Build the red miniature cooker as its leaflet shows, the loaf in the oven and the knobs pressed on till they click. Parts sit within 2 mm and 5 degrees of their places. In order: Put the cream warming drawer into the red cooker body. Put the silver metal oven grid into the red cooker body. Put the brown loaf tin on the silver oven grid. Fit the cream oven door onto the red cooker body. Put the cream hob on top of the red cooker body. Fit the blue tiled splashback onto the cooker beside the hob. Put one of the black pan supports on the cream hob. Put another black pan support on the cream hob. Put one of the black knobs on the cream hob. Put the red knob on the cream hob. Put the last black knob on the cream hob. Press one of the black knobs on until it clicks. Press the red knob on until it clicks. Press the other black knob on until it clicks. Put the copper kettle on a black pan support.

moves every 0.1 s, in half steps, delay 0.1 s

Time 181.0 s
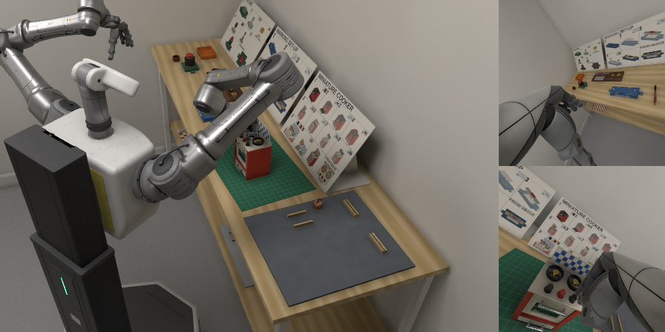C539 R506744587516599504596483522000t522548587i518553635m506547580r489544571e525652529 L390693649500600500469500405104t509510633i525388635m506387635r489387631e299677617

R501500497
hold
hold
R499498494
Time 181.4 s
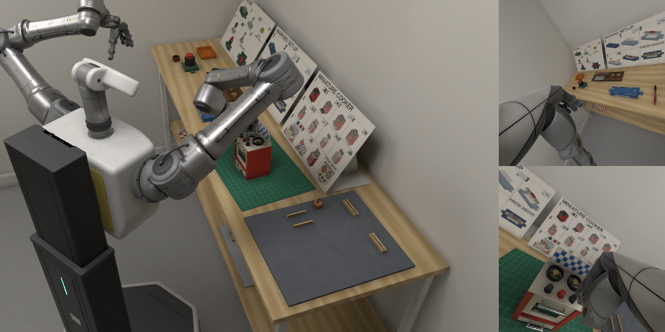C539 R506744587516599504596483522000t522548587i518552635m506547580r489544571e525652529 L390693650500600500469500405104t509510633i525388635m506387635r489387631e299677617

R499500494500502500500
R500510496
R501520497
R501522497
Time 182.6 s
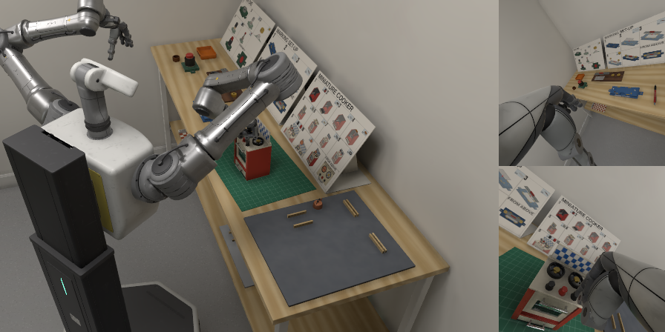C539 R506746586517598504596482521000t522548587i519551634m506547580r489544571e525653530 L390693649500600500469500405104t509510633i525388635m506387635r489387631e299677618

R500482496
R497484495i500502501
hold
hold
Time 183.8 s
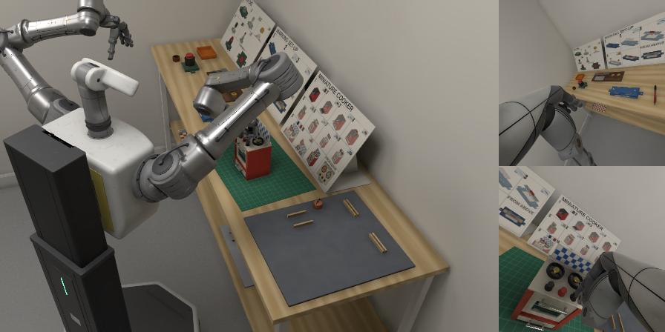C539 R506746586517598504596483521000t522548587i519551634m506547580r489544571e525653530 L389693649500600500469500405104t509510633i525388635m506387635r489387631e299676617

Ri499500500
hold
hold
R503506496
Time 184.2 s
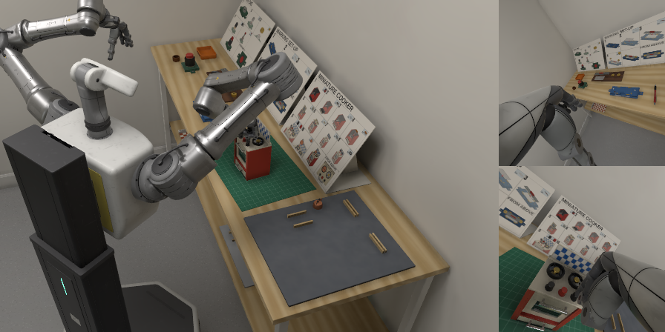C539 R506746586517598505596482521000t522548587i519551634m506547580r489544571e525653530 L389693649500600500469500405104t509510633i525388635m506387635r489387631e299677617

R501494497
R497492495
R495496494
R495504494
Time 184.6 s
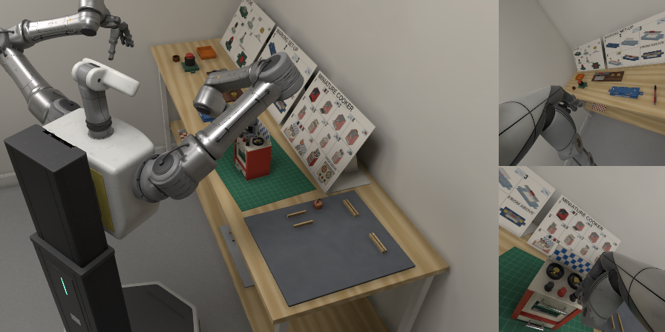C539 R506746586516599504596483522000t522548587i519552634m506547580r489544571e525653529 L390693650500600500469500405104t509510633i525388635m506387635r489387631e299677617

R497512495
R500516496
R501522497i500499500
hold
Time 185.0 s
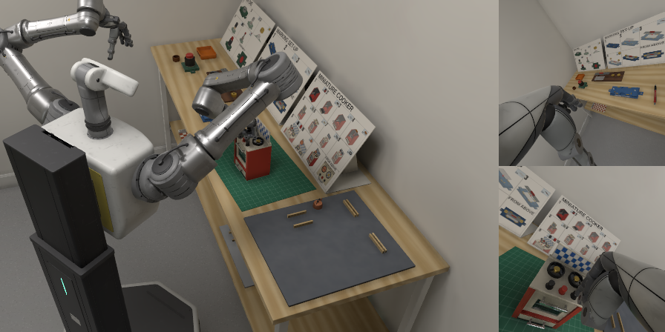C539 R505746586517598504596482521000t522548587i518553635m506547580r489544571e525653530 L389693649500600500469500405104t509510633i525388635m506387635r489387631e299676617

hold
Ri500498499
Ri500497499
R503518496
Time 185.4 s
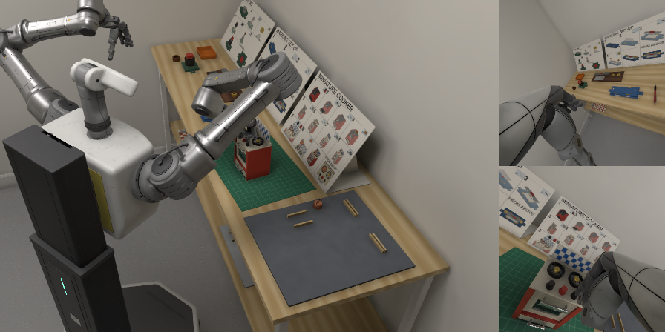C539 R505746586517598505596482521000t522548587i518553635m506547580r489544571e525653531 L389693649500600500469500405104t509510633i525388635m506387635r489387631e299677617

R502508495i501497499
R500496496
R497494495
R496498493
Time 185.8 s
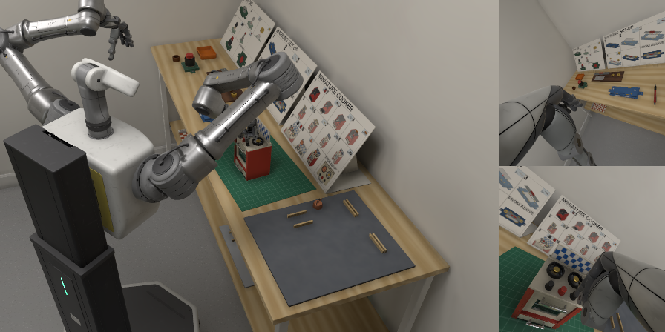C539 R506746586517599504596483522000t522548587i519551634m506547580r489544571e525653530 L390693650500600500469500405104t509510633i525388635m506387635r489387631e299677617

R497504495i500499500
R498512496i499501501
R499518498i499500500
R501522497i499502501
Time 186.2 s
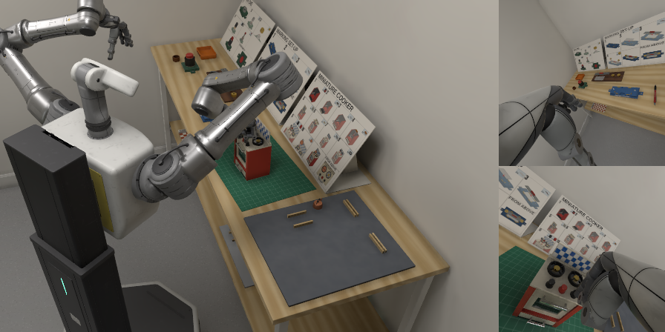C539 R505746585517599504596483522000t522548587i519550634m506547580r489544571e525653530 L389693649500600500469500405104t509510633i525388635m506387635r489387631e299676617

R503522496
Ri499502501
hold
Ri499503501
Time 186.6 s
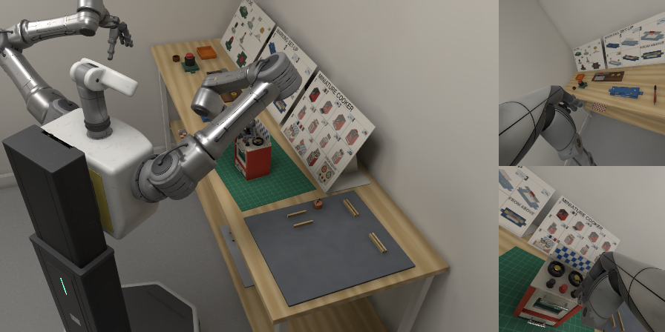C539 R505746585517598505596482521000t522548587i519550634m506547580r489544571e525653531 L389693649500600500469500405104t509510633i525388635m506387635r489387631e299677617

R503518496
R503504496
R504490498i499504501
R498484510
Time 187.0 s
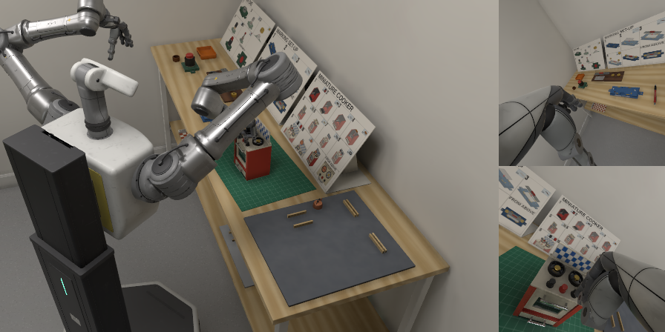C539 R505746586517599504596483522000t522548587i519551634m506547580r489544571e525653530 L390693650500600500469500405104t509510633i525388635m506387635r489387631e299677618

R488484521i500501500
R484492526i500501500
R487504524e483502524
R495514512i500502501e490508521
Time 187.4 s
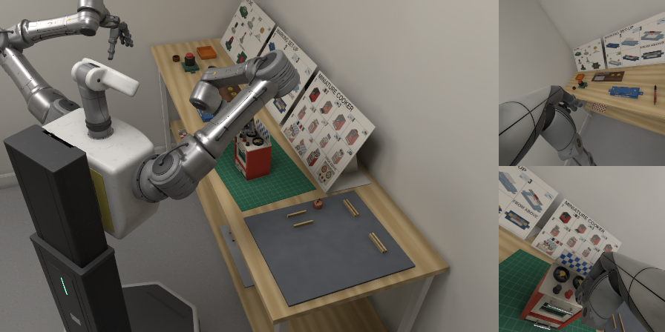C539 R502744591516599503596483522000t522548587i519550634m506547580r489544571e523653533 L389693649500600500469500405104t509510633i525388635m506387635r489387631e299677617

R501520502i500502501e500512513
R501520497
R500522496
Ri499503501
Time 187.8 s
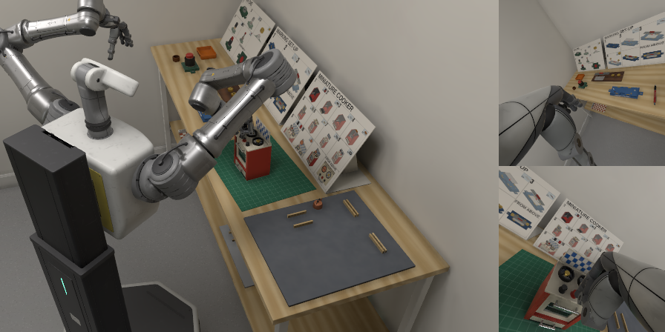C539 R502746592517598504596483521000t522548587i519550634m506547580r489544571e521653536 L389693649500600500469500405104t509510633i525388635m506387635r489387631e299677617

hold
Ri499503501
hold
hold
R504522496i499504501
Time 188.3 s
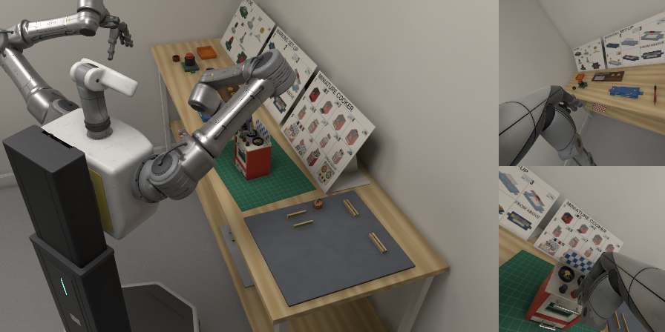C539 R502746592517598505596482521000t522548587i519550634m506547580r489544571e521654536 L389693649500600500469500405104t509510633i525388635m506387635r489387631e299677618

hold
R507524496
hold
hold
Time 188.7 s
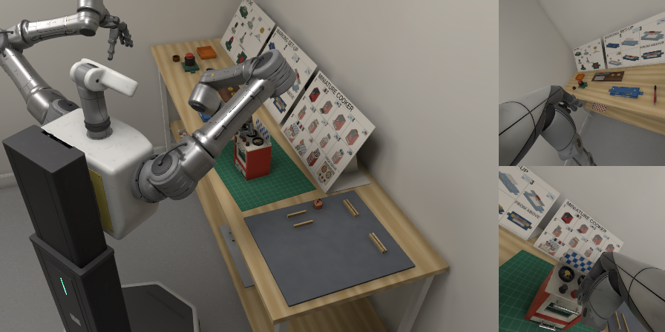C539 R502747592517598505596482521000t522547587i519549634m506547580r489544571e521654536 L389693649500600500469500405104t509510633i525388635m506387635r489387631e299677618

Ri499504502
hold
Ri499506502
R503520496i498508502
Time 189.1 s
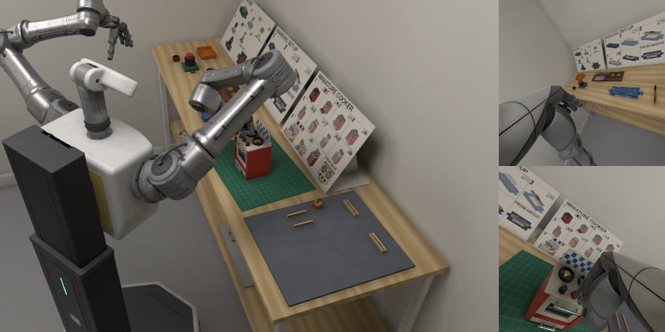C539 R502746592517598505596482521000t522548587i519549633m506547580r489544571e521654535 L389693649500600500469500405104t509510633i525388635m506387635r489387631e299677618

R502506495i498508503
R501490497
R497484508i498509503
R490484521i499500500
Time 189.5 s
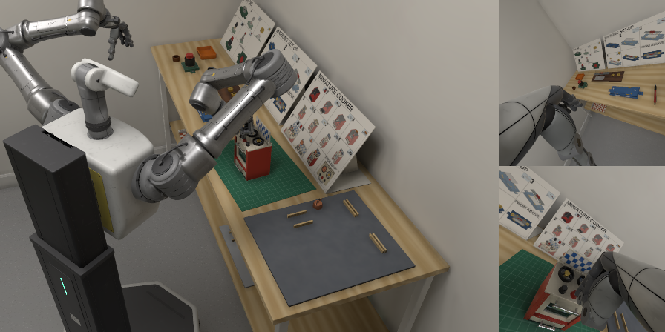C539 R502746592516599504596483522000t522548587i518555635m506547580r489544571e521653535 L390693650500600500469500405104t509510633i525388635m506387635r489387631e299677618

R486494525i501496499
R487504524i501494498
R495514512
R500520500
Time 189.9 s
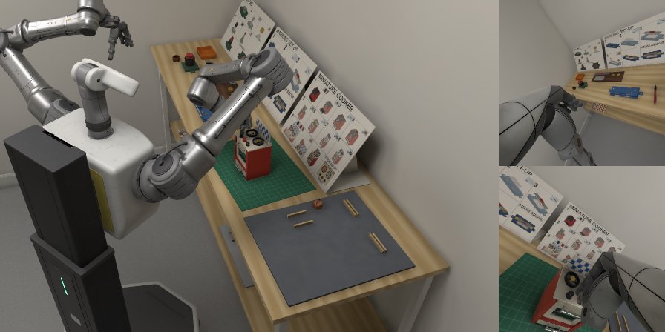C539 R500745598516599503596483522000t522548587i518553635m506547580r489544571e519654539 L389693649500600500469500405104t509510633i525388635m506387635r489387631e299677617

R501520497i500499500
R500524496i500502501
Ri500501501
hold
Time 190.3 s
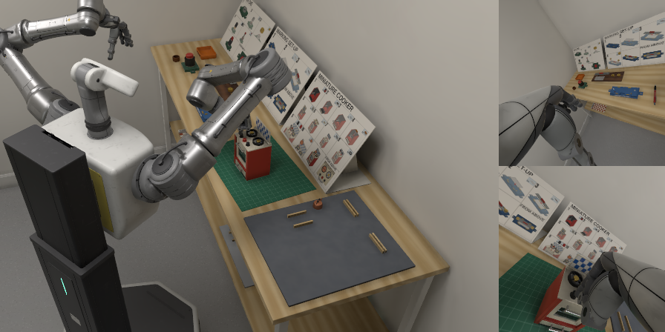C539 R500746598517598505596482521000t522548587i519551634m506547580r489544571e518655540 L389693649500600500469500405104t509510633i525388635m506387635r489387631e299677617

hold
hold
R501504497i499500500
R503484496i500501500
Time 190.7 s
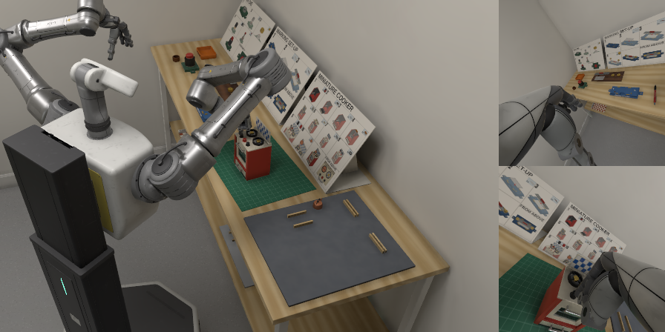C539 R500746598517598505596482521000t522548587i519551634m506547580r489544571e518655540 L389693649500600500469500405104t509510633i525388635m506387635r489387631e299677618

R506464490
R513452476501498502500
R530468447
R549490424502496504500
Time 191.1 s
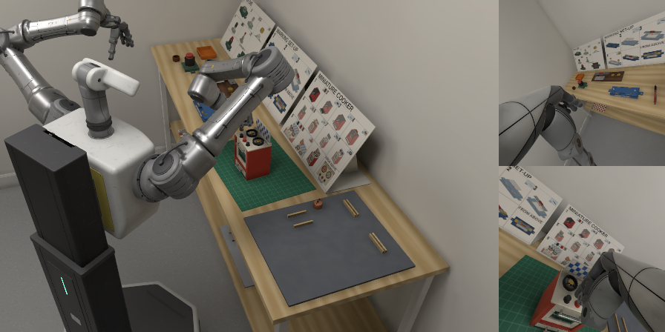C539 R501740596516599504596483522000t522547587i519549634m506547580r489544571e520651535 L390693650500600500469500405104t509510633i525388635m506387635r489387631e299677617

R559508421503496505500e552498412
R557516429500496504500
R539514449499496503500i499502501
R524510468499498503500
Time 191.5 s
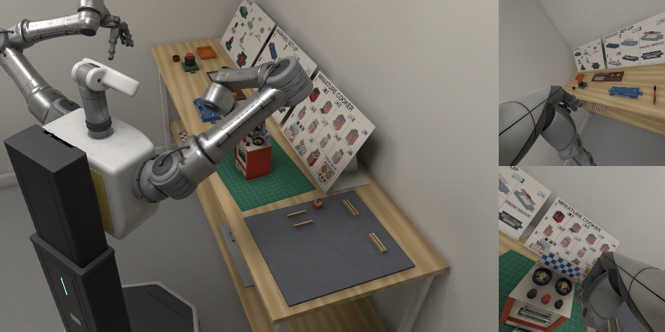C539 R513741581513599506596486525000t522547587i519549634m506547580r489544571e531650516 L390693649500600500469500405104t509510633i525388635m506387635r489387631e299677617

R510504484
R504500494
hold
hold
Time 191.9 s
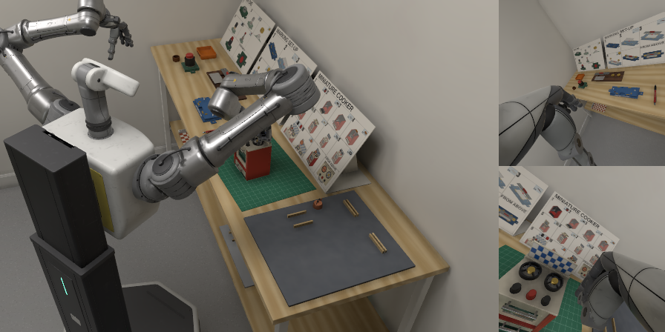C539 R516742577512599506596487526000t522548587i519551634m506547580r489544571e534651511 L390693649500600500469500405104t509510633i525388635m506387635r489387631e299677617

Ri500501500
Rt499500508i499509503
Rt496492531i497529505
Rt490467545i497548502
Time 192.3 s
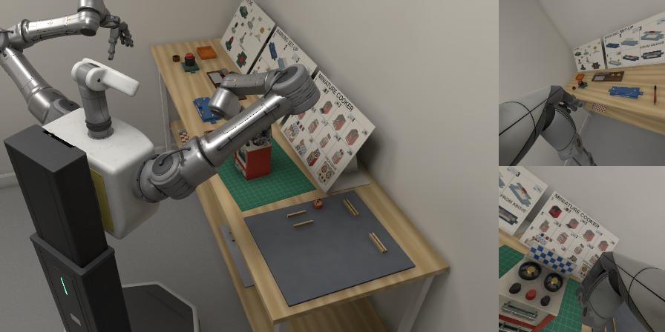C539 R516742577512599506596487526000t522548592i518556636m506547580r489544571e534651511 L390693649500600500469500405104t509510633i525388635m506387635r489387631e299677617

Rt488448537i499549498
Rt491453517i501533495
Rt495471501
Rt498488498i500508498
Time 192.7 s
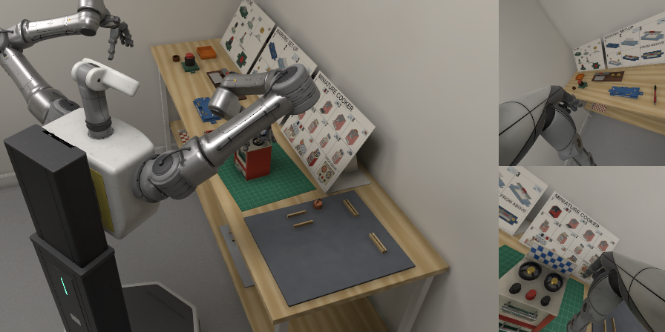C539 R516742577512599505596487526063t510497635i517607636m506547580r489544571e534651511 L390693649500600500469500405104t509510633i525388635m506387635r489387631e299677617

hold
R502498495t500499500i499500500
R519494484t501505501i500494501
R539492471501498502500t501508501i500490501
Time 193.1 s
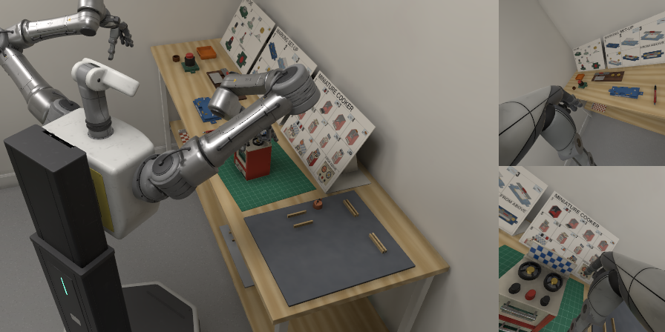C539 R517742577512599505596487526072t509490633i516611635m506547580r489544571e534651510 L390693650500600500469500405104t509510633i525388635m506387635r489387631e299677617

R565498455502496504500t502511500i500490500
R586510439503494505500t501508500i500490500
R596524432504494507500i500490500e529536369
R596536432502492508500t501502499i500489500e520542374
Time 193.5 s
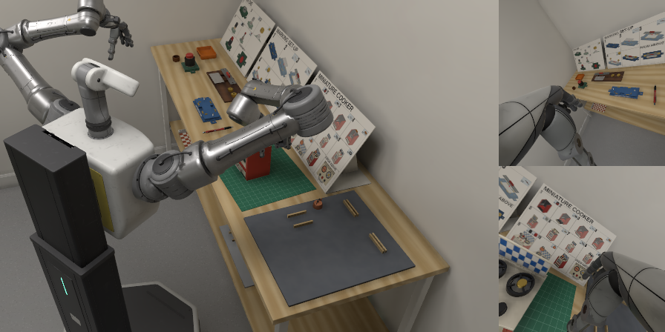C539 R532743567508599507595490529053t511502635i516597636m506547580r489544571e540655491 L390693649500600500469500405104t509510633i525388635m506387635r489387631e299677617

R593546436502492508500t501506500i500489500e514548384
R592554439504492509500t502509500i500489500e506548399
R589564440504492509500t502510500i500495500
R584568445504492507500t502510500i500495500
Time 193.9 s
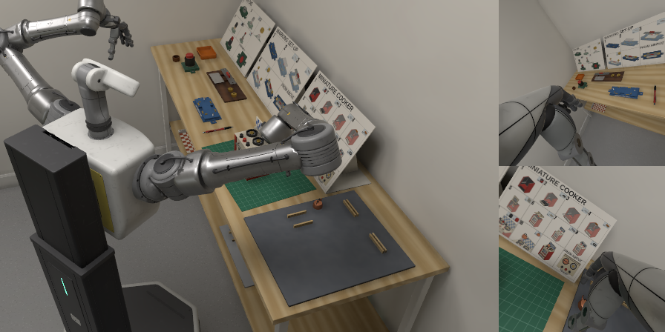C539 R553754553501600509593496535040t512509634i516583636m506547580r489544571e543665465 L390693649500600500469500405104t509510633i525388635m506387635r489387631e299677617

R569566455502494504500t502510500
R554560464502496504500t500499500
R536544478t500503500i501493499m500500498r500500498
R521528488t500499500i499500500m500500501r500499500
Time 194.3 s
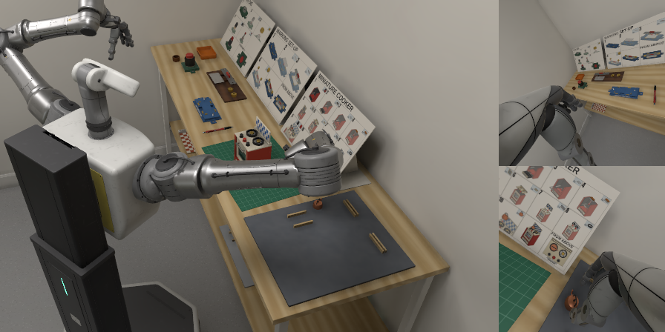C539 R567769544496599509592500539031t513516634i517580636m506547580r489544571e544673455 L390693649500600500469500405104t509510633i525388635m506387635r489387631e299677617

R508512494t501504500i500501500m500500501r500500501
Rt500501500i499502500r500500501
R497498499500500500500t500505499i500495499m500500499r500501499
Rt500501500i499500500m501500500r500500499
